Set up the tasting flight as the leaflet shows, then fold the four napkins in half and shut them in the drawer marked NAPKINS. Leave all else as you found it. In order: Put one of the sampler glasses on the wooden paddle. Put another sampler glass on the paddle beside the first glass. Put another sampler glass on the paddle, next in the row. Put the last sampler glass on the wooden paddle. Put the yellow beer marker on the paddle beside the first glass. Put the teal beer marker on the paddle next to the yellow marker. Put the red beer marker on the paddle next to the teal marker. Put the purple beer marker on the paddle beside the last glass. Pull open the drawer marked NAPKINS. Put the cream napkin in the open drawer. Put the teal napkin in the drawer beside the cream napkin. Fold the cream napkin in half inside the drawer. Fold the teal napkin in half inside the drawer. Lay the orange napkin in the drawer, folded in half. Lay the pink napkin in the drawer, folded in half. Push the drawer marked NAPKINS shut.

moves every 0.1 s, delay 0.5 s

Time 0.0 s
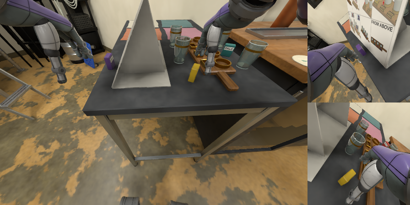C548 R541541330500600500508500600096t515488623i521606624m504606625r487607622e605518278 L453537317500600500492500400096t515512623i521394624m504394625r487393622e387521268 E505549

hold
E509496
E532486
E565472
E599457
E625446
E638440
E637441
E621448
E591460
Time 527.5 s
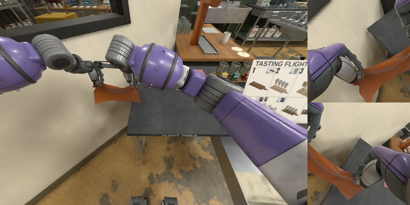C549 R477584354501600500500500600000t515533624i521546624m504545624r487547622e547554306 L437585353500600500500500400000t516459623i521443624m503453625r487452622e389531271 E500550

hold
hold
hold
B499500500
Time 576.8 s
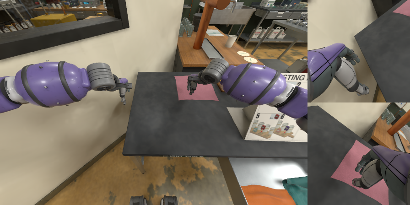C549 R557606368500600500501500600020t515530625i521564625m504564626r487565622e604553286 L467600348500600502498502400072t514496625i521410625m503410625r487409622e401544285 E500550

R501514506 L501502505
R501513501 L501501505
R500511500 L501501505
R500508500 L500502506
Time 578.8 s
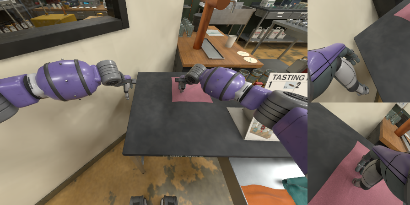C549 R546619380500600501501499600019t515530624i521564625m504564625r487565622e589559294 L469603359500600502498502400072t514496625i521410625m503410625r487409622e407546290 E500550

R477502490 L501502506
R477502490 L501502505
R477502490e492501504 L501501505
R477502490 L501501506e503497503
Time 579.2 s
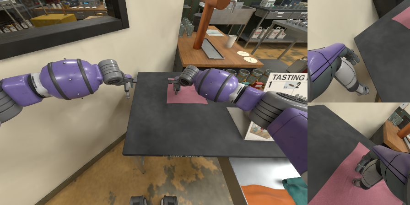C549 R539619377500600501501499600019t515530624i521564625m504565625r487565622e587560295 L469604361500600502498502400072t514496625i521410625m503410625r487409622e408546291 E500550

R477502490t503496501 L500502506
R477502490 L500501506
R478502490 L500503504
R481502491 L501502504
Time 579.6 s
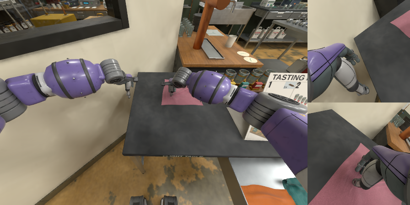C549 R530619373500600501501499600020t515530624i521564625m504565625r487565622e584562296 L470605363500600502499502400072t514496625i521410625m503410625r487409622e409547292 E500550

R487502493
R492502496 L500500502
L500500501
hold
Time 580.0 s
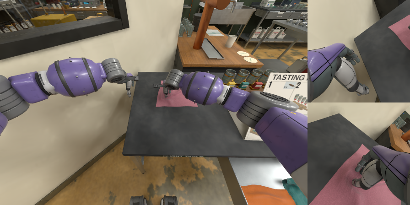C549 R520619369500600501501499600021t515529624i521564625m504565625r487565622e579563298 L470605366500600502499502400072t514496625i521410625m503410625r487409622e411546293 E500550

Rt503498501
Rt503494501i500504501m500503500r500504500
R499500499t503487501i500509501m500509500r500509500 L502500501
R500497499t504479500i500514501m500514500r500514500 L505499502
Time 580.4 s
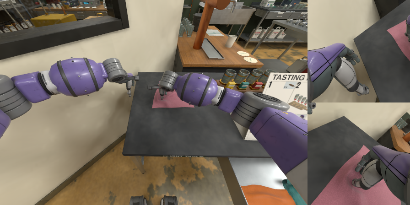C549 R516619367500600501501499600021t515529624i521564625m504565625r487565622e577563298 L470606367500600502499502400072t514496625i521410625m503410625r487409622e412546294 E500550

R501492500t503473499i500517500m500517500r500515500 L510498504
R503488501t500479498i500518499m500517500r500517500 L515498505
R504487501t497491499 L522498506500501500500
R506488501t497500500r500508499 L527499506
R513488503i500502500 L531499506500502500500
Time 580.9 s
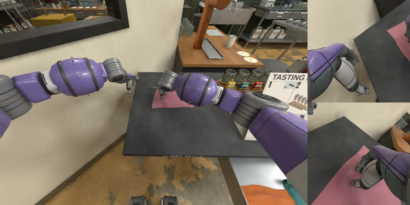C549 R516619367500600501501499600033t517523625i521570626m504570625r487571622e577563298 L471606367500600502499502400072t514496625i521410625m503410625r487409622e413547294 E500550

R522490504500501500500 L532500506e525499512
R530492505t499501500 L532500507500501500500
R535493506500502500500e523491492 L532500507500501500500
R537493506e523490492 L531500506500502500500
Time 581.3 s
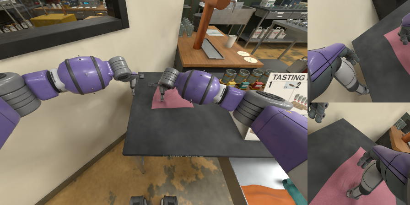C549 R517614367500600501501499600074t517500624i521589625m504589626r487589622e579561298 L478605369500600502498502400072t514496625i521410625m503410625r487409622e419547298 E500550

R538493507500502500500t500501500e522491490 L532499506
R538493506500502500500e520493490 L532499507500501500500
R537493506500502500500e519493490 L532500507500502500500
R537494506500502500500e518493490 L531500506
